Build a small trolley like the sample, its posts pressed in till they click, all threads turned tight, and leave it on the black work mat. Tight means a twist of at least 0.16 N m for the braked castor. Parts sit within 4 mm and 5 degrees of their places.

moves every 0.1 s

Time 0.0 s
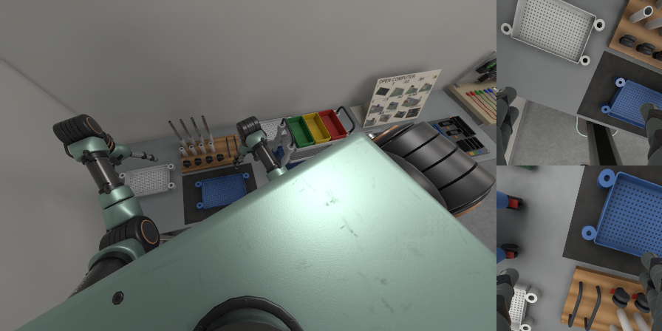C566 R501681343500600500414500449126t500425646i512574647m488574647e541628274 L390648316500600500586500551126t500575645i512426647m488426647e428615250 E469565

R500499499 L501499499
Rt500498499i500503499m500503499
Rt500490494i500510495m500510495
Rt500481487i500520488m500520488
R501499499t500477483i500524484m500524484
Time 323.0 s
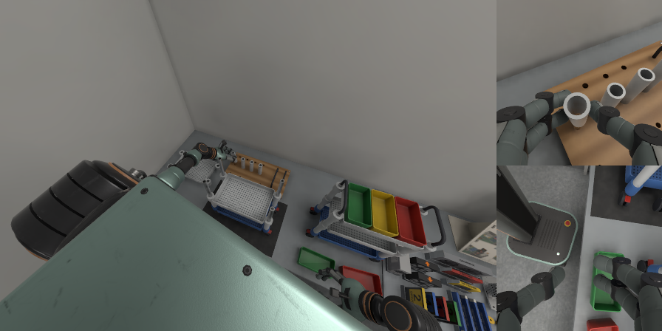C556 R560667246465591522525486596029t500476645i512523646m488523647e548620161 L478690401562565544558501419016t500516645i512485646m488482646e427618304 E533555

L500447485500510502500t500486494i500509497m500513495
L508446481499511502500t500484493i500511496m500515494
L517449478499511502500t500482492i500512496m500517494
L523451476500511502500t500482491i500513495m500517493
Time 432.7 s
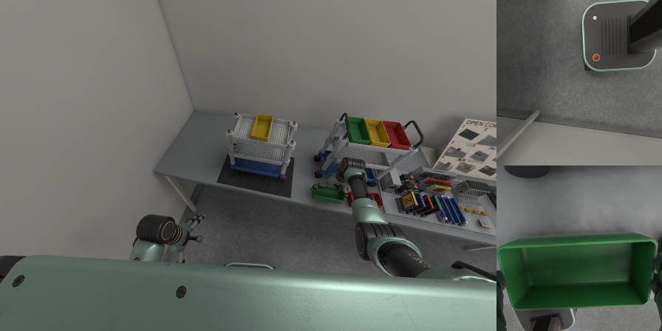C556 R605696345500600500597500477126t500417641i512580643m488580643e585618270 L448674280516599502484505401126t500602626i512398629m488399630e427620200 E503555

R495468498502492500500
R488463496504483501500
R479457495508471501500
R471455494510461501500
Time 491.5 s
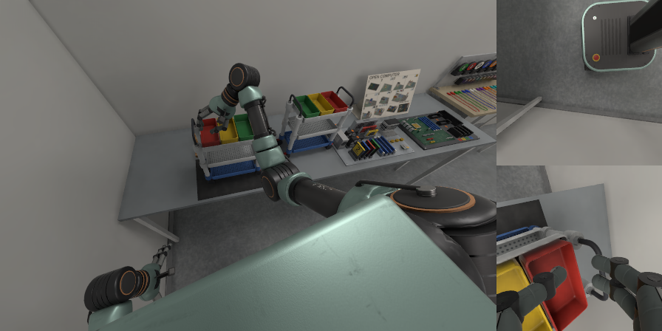C556 R463610367437578499422437501026t500478645i512521647m488521647e524607310 L433674252514599509529505404126t500602626i512398629m488399630e449620171 E477555

R538514463496515505500
R536519463495515502500
R535523464495514499500
R534527464494513497500
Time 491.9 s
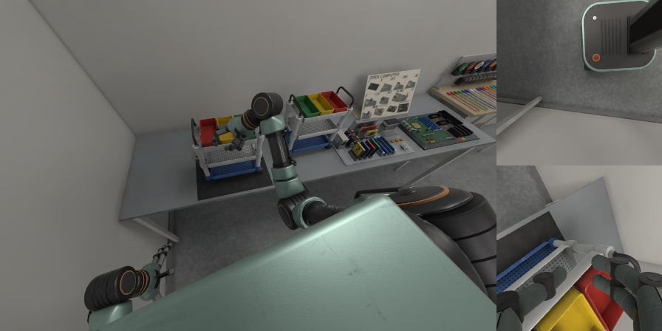C556 R478619353437577508425437521026t500478645i512521647m488521647e537622294 L432674253514599509529505404126t500602626i512398629m488399630e449620172 E477555

R533529464493512496500
R532530465493512495500
R531530467493512494500
R531530467492512493500
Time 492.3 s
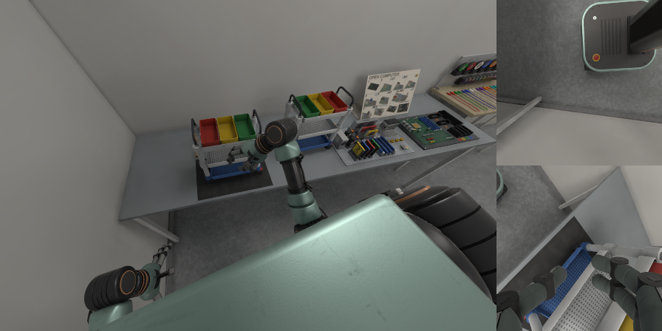C556 R491631339444582510427445540026t500478645i512521647m488521647e549630277 L432674253514599509529505404126t500602626i512398629m488399630e449620172 E477555

R531531466492512492500
R530531466492511492500
R529532467492511492500
R531533466492512491500
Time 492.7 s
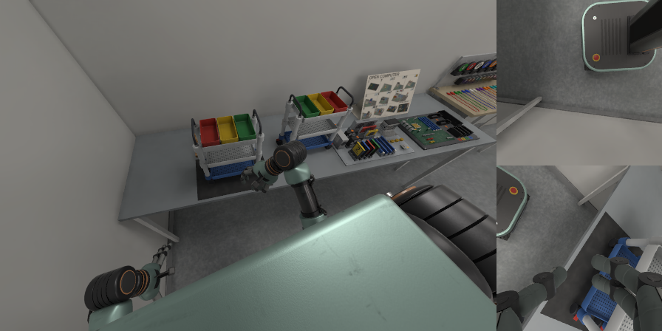C556 R504645326455589509429459557026t500478645i512521647m488521647e559632261 L432674253514599509529505404126t500602626i512398629m488399630e449621172 E477555

R531532466492512491500
R530531467492512491500
R529531467492512491500
R529531467492512491500
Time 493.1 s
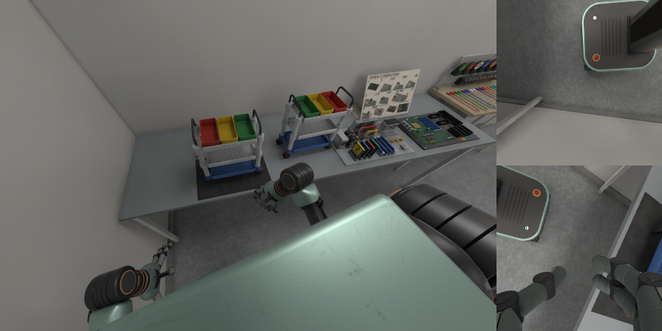C556 R516658312468595505437474573026t500478645i512521647m488521647e567629244 L432674253514599509529505404126t500602626i512398629m488399630e449621172 E477555

R529531467492512491500
R529530468492512491500
R527528470493511492500
R523523475494509493500
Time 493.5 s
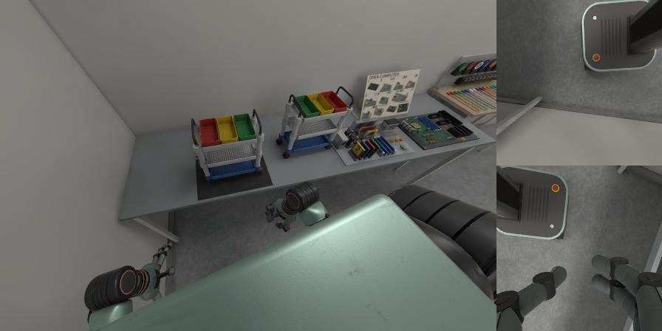C556 R528670299480598499447490584026t500478645i512521647m488521647e575623231 L432674253514599509529505404126t500602626i512398629m488399630e449621172 E477555

R517518481495507494500
R510511488
R504505495499502499500
R501500499
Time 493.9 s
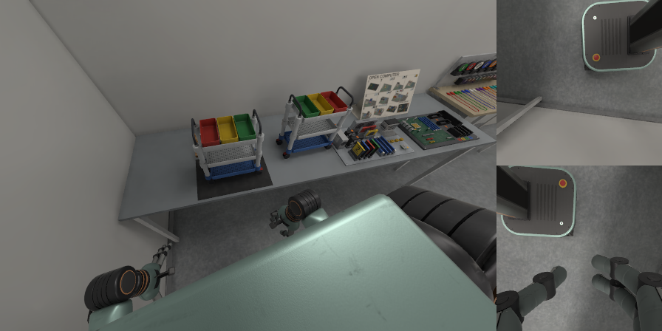C556 R531674295484599497452494587026t500478645i512521647m488521647e577621227 L432674253514599509529505404126t500602626i512398629m488399630e449621172 E477555

hold
hold
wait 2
R499500501
hold
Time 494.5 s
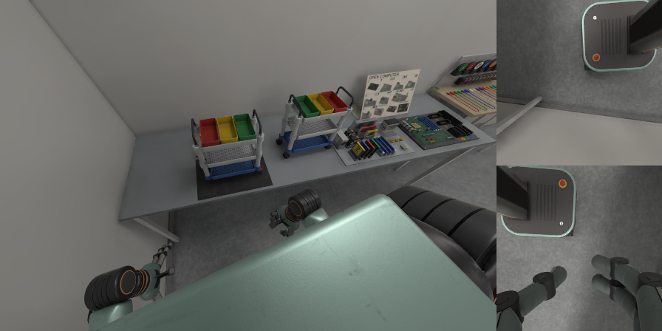C556 R531674295484599497452495587026t500478645i512521647m488521647e577621227 L432674253514599509529505404126t500602626i512398629m488399630e449621172 E477555

R499500501
hold
hold
hold
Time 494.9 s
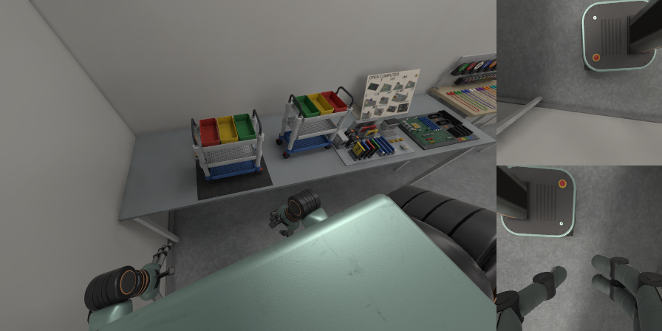C556 R531674295484599497452495587026t500478645i512521647m488521647e577621227 L432674253514599509529505404126t500602626i512398629m488399630e449621172 E477555

hold
hold
hold
hold
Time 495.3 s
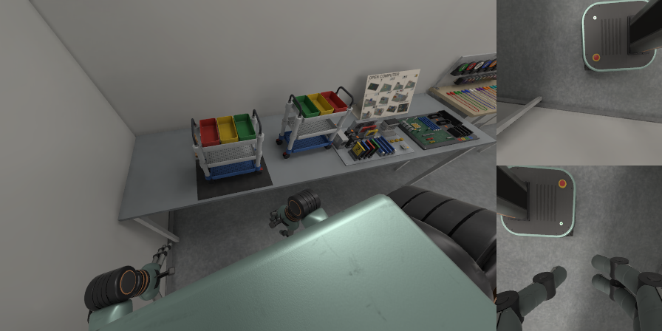C556 R531674295484599497452495587026t500478645i512521647m488521647e577621227 L432674253514599509529505404126t500602626i512398629m488399630e449621172 E477555

hold
hold
hold
hold
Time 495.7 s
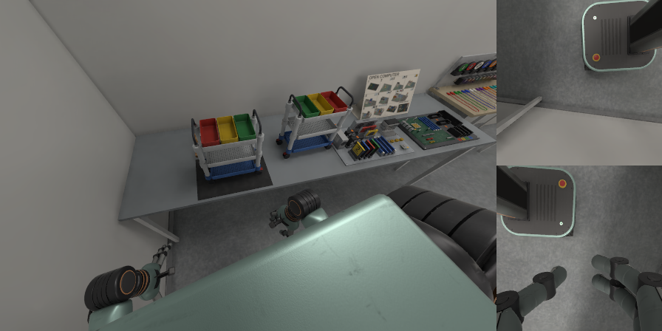C556 R531674295484599497452495587026t500478645i512521647m488521647e577621227 L432674253514599509529505404126t500602626i512398629m488399630e449621172 E477555

done
